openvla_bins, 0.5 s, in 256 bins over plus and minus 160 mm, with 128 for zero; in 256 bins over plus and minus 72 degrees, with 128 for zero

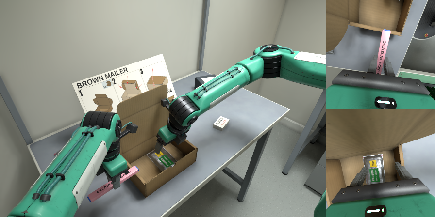R 17 133 808, -22 60 77, 77 -38 52, 86. L -142 209 626, 0 80 60, 65 45 -61, 19. Base. Camera 646, 0 -81 -59

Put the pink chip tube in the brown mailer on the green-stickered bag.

185 101 164 128 128 128 199 175 106 159 128 128 128 41 128 128 128
